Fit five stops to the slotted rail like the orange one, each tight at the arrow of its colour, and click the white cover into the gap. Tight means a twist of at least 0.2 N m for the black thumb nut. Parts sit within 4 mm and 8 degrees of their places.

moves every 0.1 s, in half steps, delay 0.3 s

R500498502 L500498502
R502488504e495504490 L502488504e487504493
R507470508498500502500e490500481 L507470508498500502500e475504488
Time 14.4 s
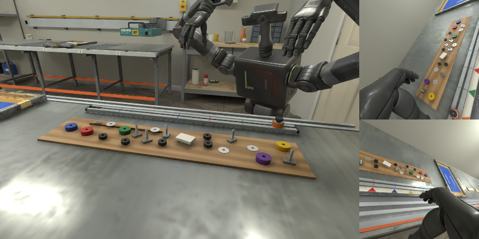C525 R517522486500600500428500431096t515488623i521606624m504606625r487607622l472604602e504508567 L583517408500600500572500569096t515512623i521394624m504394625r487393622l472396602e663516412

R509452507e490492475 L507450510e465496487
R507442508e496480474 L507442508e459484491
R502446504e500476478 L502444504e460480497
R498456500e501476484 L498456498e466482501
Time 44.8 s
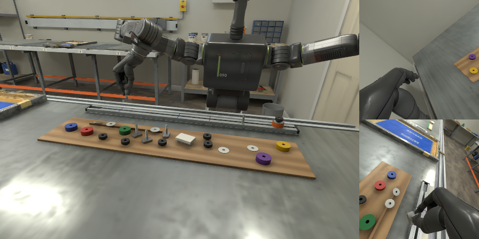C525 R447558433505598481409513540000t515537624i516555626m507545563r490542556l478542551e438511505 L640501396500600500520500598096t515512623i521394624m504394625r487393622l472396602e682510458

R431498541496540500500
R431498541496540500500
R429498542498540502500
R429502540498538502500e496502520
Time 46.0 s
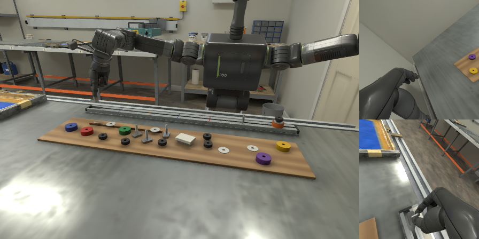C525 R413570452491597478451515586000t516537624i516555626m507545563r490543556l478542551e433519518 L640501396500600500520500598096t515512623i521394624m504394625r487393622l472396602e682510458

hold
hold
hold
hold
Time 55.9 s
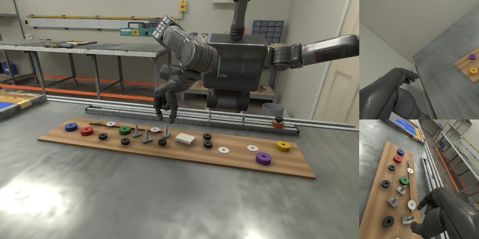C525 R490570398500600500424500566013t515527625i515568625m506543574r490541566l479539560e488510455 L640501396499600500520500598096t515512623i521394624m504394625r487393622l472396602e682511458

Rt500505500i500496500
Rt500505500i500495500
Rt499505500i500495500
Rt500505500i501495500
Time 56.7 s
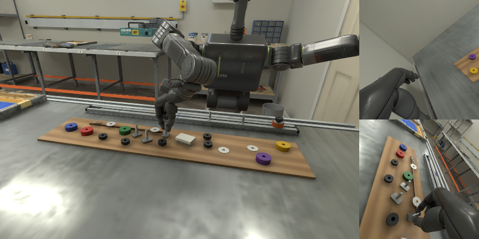C525 R490576398500600500425500566000t515538625i516558626m506544574r490541566l479539560e488513455 L640501396499600500520500598096t515512623i521394624m504394625r487393622l472396602e682510458

Rt501509497i501491497l501500497
Rm500500497r500500497l501500497
Rm500500497r500500497
Rm500500497l500500498
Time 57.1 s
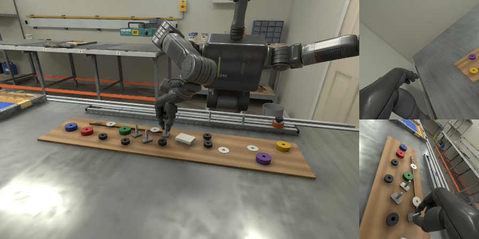C525 R490576398500600500424500566000t515539624i516557625m506544572r490541564l479539558e488513455 L640501396499600500520500598096t515512623i521394624m504394625r487393622l472396602e682511458

Rt501504499i501496499m500500499r500500499
Rt500500499i500499500m500500502r500500502l500500501
Rt500499500i500501500m500500502r500500502
Rt500498500i500502500
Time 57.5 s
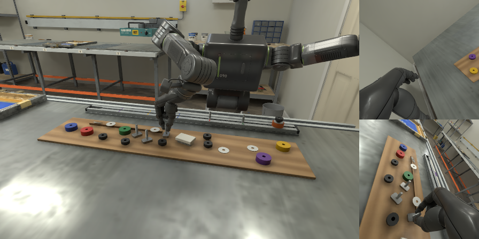C525 R490576398500600500424500566000t515539624i516557625m506544569r491540561l479539555e488513455 L640501396499600500520500598096t515512623i521394624m504394625r487393622l472396602e682510458

Rt500498500i500502500
Rt500497500i499503500
Rt500493500i499505500m500500502r500500501l500500502
Rr500500502
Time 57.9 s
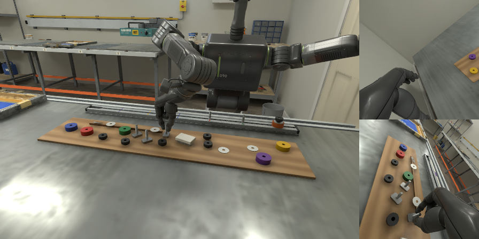C525 R490576398500600500424500566000t515537625i516559626m506544571r491540563l479539556e488513455 L640501396499600500520500598096t515512623i521394624m504394625r487393622l472396602e682510458

Rm500500502
Rr499500502l500500502
Rm500499501
hold
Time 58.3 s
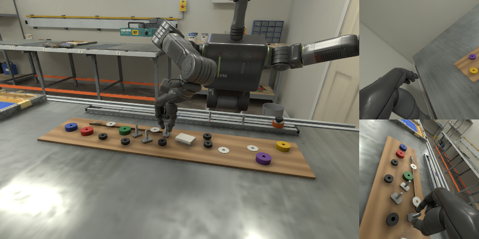C525 R490576398500600500424500566007t515531625i515563625m506544573r491540564l479539558e488513455 L640501396499600500520500598096t515512623i521394624m504394625r487393622l472396602e682510458

Rr500500501
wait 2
R500470502t500495500i500505500
R500446502500502500500
R500450502498510500500
R498478504500518500500
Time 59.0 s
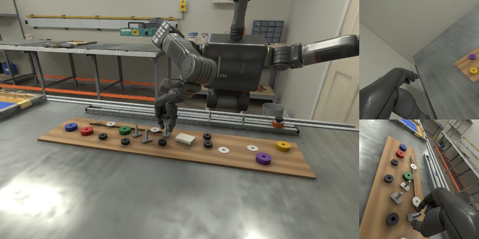C525 R490575398500600500424500566009t515529625i515564625m506543574r490540566l479539560e488512455 L640502396500600500520500598096t515512623i521394624m504394625r487393622l472396602e682511458

R498494504500514500500
R498498502
hold
hold
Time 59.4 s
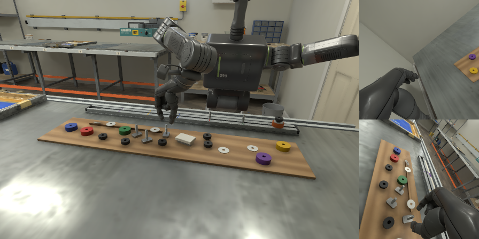C525 R490568398500600500430500572015t515525624i515568626m506543574r490540566l479539560e490511455 L640501396499600500520500598096t515512623i521394624m504394625r487393622l472396602e682511458

hold
R498516504t500506500i500495500
R496534506
R496540506i500495500
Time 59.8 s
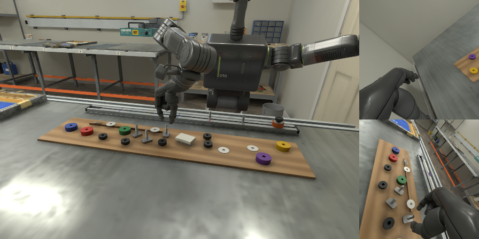C525 R490568398500600500430500572015t515525624i515568626m506543574r490540566l479539560e490511455 L640501396499600500520500598096t515512623i521394624m504394625r487393622l472396602e681510458

R498530504t500505500i500494500m500500501
R500516504t500504500i500494500
Rt500504500i500494500
Rt500505500i501494500
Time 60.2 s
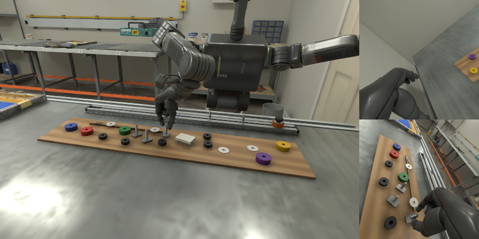C525 R490575398500600500431500572006t515531624i515562626m506543574r490540566l479539560e488513454 L640502396500600500520500598096t515512623i521394624m504394625r487393622l472396602e681511458

R498498502t500505500i501494500
Rt500505500i501494500
Rt501503499i501495498m500500499
Rt501507497i501491496m500500497r500500498l500500498
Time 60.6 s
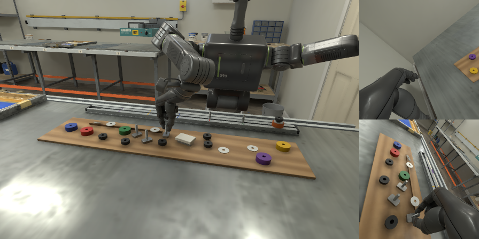C525 R490576398500600500430500572000t515536625i516556626m506543575r490540566l479539560e488514454 L640501396499600500520500598096t515512623i521394624m504394625r487393622l472396602e682510458

Rt501510496i501491496r500500497l501500497
Ri501494497m500500497
Rt502510497i501497498m500500497r500500497l501501497
Rt501507498i500499499m500500497r500500497
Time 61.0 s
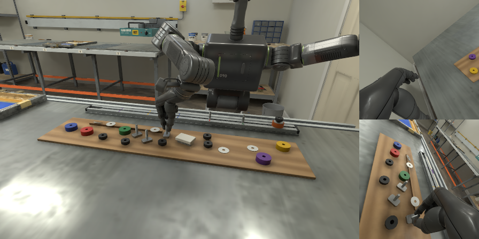C525 R490576398500600500430500572000t515534625i517552626m506543572r490540564l479539557e488514454 L640501396499600500520500598096t515512623i521394624m504394625r487393622l472396602e682511458

Ri500500499m500500497l500500498
Rt501507498i500499499r500501498l500500499
Rt501508498i500499499m500501499
hold
hold
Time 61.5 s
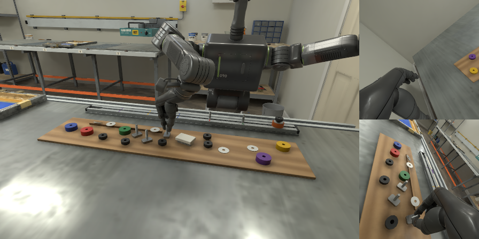C525 R490576398500600500430500572000t515534625i516552626m506544568r490541560l479540554e488514454 L640501396499600500520500598096t515512623i521394624m504394625r487393622l472396602e682510458

hold
R498476502
R498452502
R500434502
R496432506t502508498i500499499e519462509
R481440517500490502500
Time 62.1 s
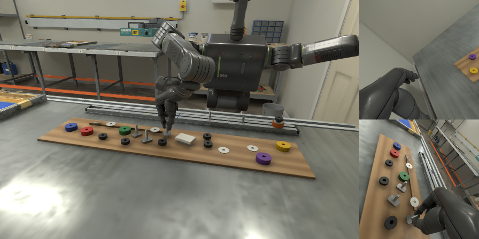C525 R490572398500600500430500572000t515534625i516552626m506544568r490541560l479540554e489512455 L640502396500600500520500598096t515512623i521394624m504394625r487393622l472396602e681510458

R460446527500480504500
R443470540502470504500
R433486545500464506500t502510497i500498498m500500499
R430498550500462506500t502511496i501497498r500501499l500501499
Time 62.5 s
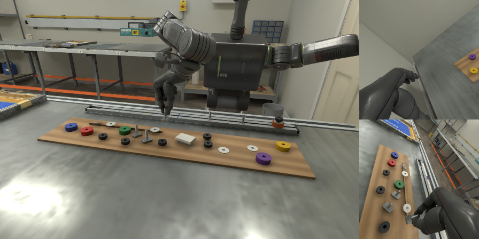C525 R487560401498600500426499567000t515534625i516552626m506544568r490541560l479540554e487503459 L640502396499600500520500598096t515512623i521394624m504394625r487393622l472396602e682510458

R430498550500462506500t502513496i501496498m500500498r500501498l500501498
R430498550500462506500t502513496i501495497m500500497e433472569
R432496549498462506500t502513496i501494497r500501498l500501498
R432498549498462506500t502513496i501492496m500501498r500501498
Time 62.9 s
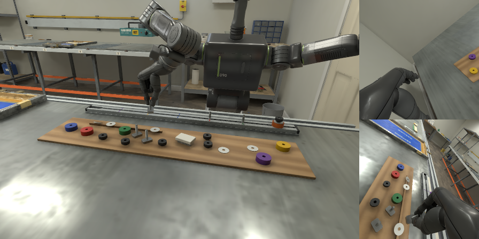C525 R472558410495600499411495545000t515535624i517552626m506544567r490542559l478541553e472495471 L640501396499600500520500598096t515512623i521394624m504394625r487393622l472396602e682510458

R430498552498460506500t502510497i502489496e420512578
R430498552498460506500t501510497m500501499l500500499e414530585
R430498550496462506500e415544591
R430500550496462506500e419560594
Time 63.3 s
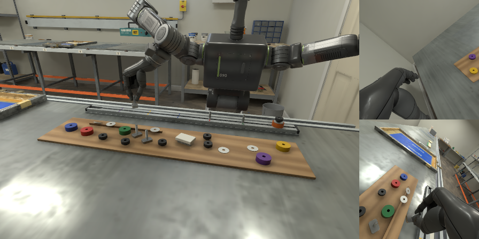C525 R458558419491600496402492519000t516538624i516555626m506545564r490543557l478542552e457493487 L640501396499600500520500598096t515512623i521394624m504394625r487393622l472396602e682510458

R430498550496462504500e422576602
R432500549496462504500e434586603
R432500551494462506500e446592608
R434500549494462506500e458600610
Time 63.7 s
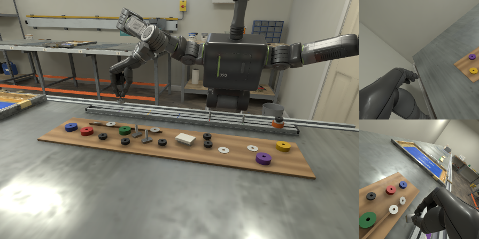C525 R444558429489599491401488492000t516538624i517555626m506546563r490543556l478542551e440505506 L640501396499600500520500598096t515512623i521394624m504394625r487393622l472396602e682510458

R430498552494462504500e475594612
R428498552494462504500
R430498552494460504500
R434504549494460502500
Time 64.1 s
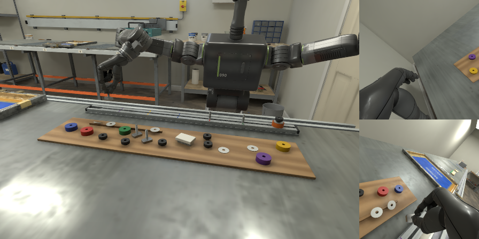C525 R430559438489598485407484466000t516538624i517555626m506546563r490543556l478542551e431524529 L640501396500600500520500598096t515512623i521394624m504394625r487393622l472396602e682510458

R435512545494464502500
R454532532494476502500
R477552518498486502500
R493554509
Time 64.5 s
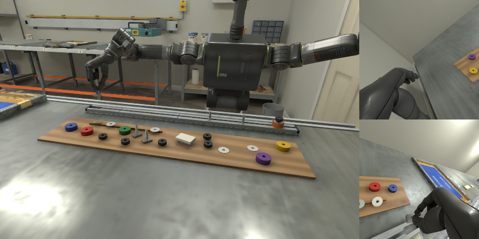C525 R416560448492597478420481443000t516538624i517555626m506546563r490543556l478542551e432541548 L640501396500600500520500598096t515512623i521394624m504394625r487393622l472396602e682510458

R498542504t501506498i500492497
R502522502t501503499i500495498m500499501l501500501
Rm500499502r500499502l501499502
R502498502498500500500m500499503
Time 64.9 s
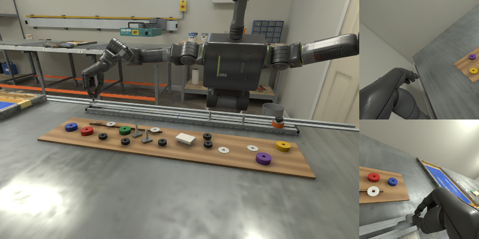C525 R412570450493597477424480438000t516538624i516555626m506546563r490543556l478542551e435546554 L640501396500600500520500598096t515512623i521394624m504394625r487393622l472396602e682510458

Rt501505499r500499502l500499502
hold
R502498502500496502500
R504500502502488504500
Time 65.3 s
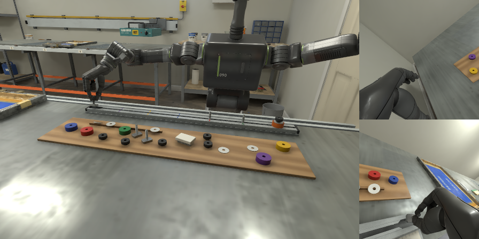C525 R412571450493597476424479439000t516537624i516555626m506544566r490542559l478541553e435546555 L640501396500600500520500598096t515512623i521394624m504394625r487393622l472396602e682510458

R506500504502482504500
R506500504500480504500
R504502504500484504500
R502506502
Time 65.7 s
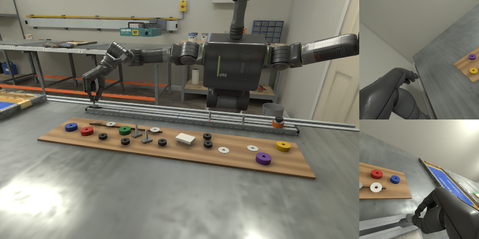C525 R413572450493597477429479433000t516537624i516555626m506544566r490542559l478540554e435547555 L640501396500600500520500598096t515512623i521394624m504394625r487393622l472396602e682510458

R502504504
R503502510
R503500508506500500500
R502500500518500501500
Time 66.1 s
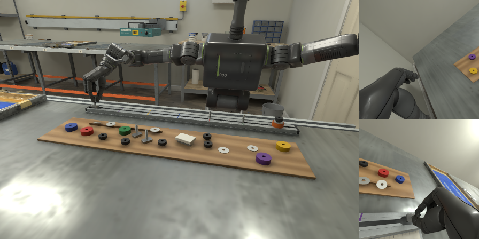C525 R413573450493597477434478428000t516537624i516555626m506544566r490542559l478540554e436548557 L640501396500600500520500598096t515512623i521394624m504394625r487393622l472396602e682510458

R503498490528500500500t500505498m500500501r500500501l501500501
R503500486530502500500
R501502488524502500500
R500506494
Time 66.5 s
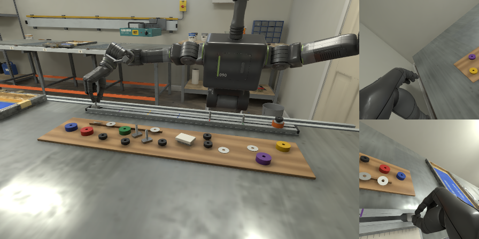C525 R414574451493599488434486426000t516537624i516555626m506544566r490542559l478540554e434544553 L640501396500600500520500598096t515512623i521394624m504394625r487393622l472396602e682510458

R500506498
R500508500
R502506502
hold
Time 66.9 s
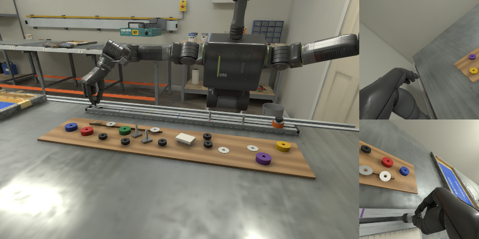C525 R414575449493600498433494426000t516537624i516555626m506544567r490542560l479540554e432539547 L640501396500600500520500598096t515512623i521394624m504394625r487393622l472396602e682510458

hold
hold
hold
hold
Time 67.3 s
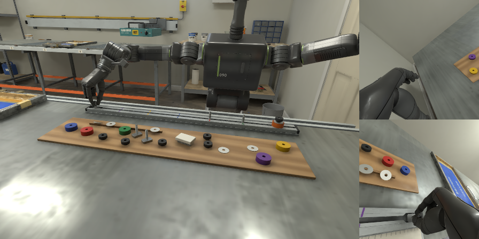C525 R414576449493600498433494426000t516537624i516555626m506544567r490542560l479540554e432539547 L640501396500600500520500598096t515512623i521394624m504394625r487393622l472396602e682510458

R502498500
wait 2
R502498502
hold
Rt499504499
R506498502
R520498498
R530498496
R534498495
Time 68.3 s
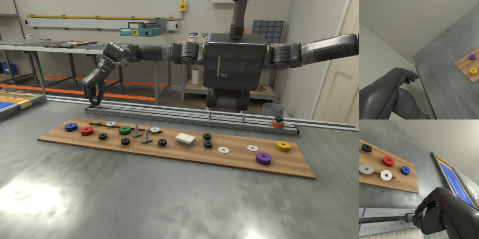C525 R414576449493600498433494426000t515537624i516555626m506544567r490542560l479540554e432539547 L640501396500600500520500598096t515512623i521394624m504394625r487393622l472396602e682510458

R542498493
R557498490
R575498486
R589496483
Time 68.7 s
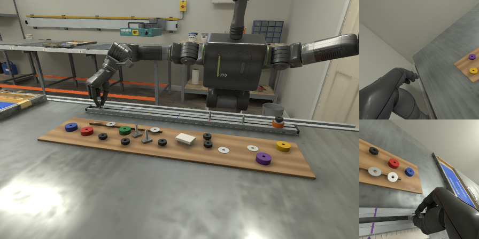C525 R421576448493600498433494426000t514537624i516555626m506544567r490542560l479540554e432538546 L640501396500600500520500598096t515512623i521394624m504394625r487393622l472396602e682510458

R595496483500500498500t502505499i501494498
R597498483t502506499i501493498r499500499l500500499
R597498483t502507498i501492497m500500499e495462440
R597498483500500498500t501508498i501491497m500500498r500501498l500501498e501454432 Le500498502
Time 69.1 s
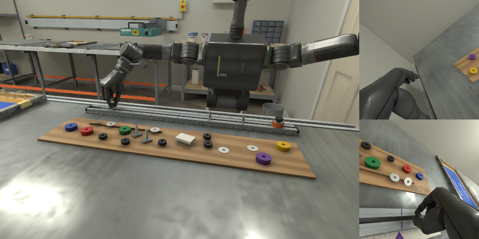C525 R438576444493600498433494426000t514537624i516555626m506544567r490542560l479540554e431534539 L640501396500600500520500598096t515512623i521394624m504394625r487393622l472396602e682510458

R597498483500500496500t501509497i502490496m500500497r500501498
R597498483t501510496i502489496m500500497r500501498l500501498
R597498483r500501498
R595498483500498498500
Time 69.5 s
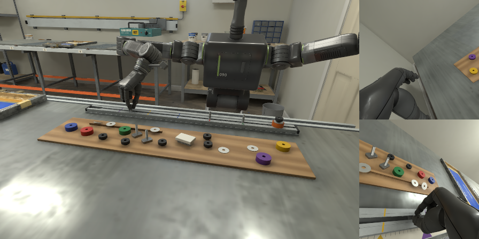C525 R457576440494600498433494426000t515538624i516555625m507544565r490542558l478541553e431525525 L640502396500600500519500598096t515512623i521394624m504394625r487393622l472396602e682510458

R595498483t501510497e533454407
R595498483500500496500
R595498483
R591498483
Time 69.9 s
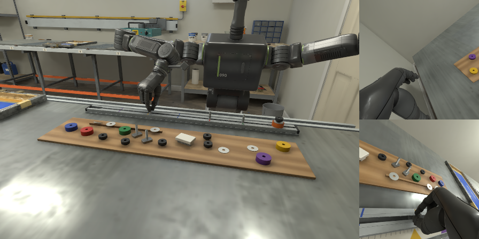C525 R477576437495600498434495425000t515538624i516554625m507545564r490543556l478542551e436517507 L640501396500600500520500598096t515512623i521394624m504394625r487393622l472396602e682510458

R577498486
R557498490500498498500
R536498495
Rt502508498i501491497m500501499
